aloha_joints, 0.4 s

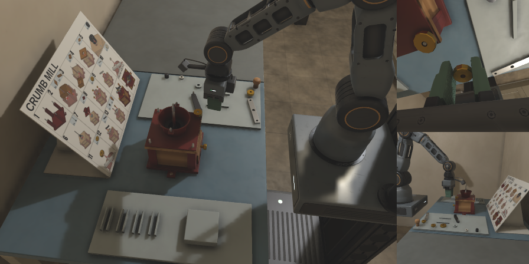R joints 7 10 123 0 47 2, 418 -44 137, 0 -1 -100, -14 -99 1, 25. Torso joints 520. Base. Camera 399 614 782, 7 -64 -77, -99 -12 2
[0.118, 0.170, 2.146, -0.009, 0.825, 0.031, 0.26, 0.520, 0.000, 0.000, 0.000]

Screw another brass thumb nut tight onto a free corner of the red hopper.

[-0.110, 0.176, 1.990, 0.000, 0.976, 0.148, 0.00, 0.520, 0.000, 0.000, 0.000]
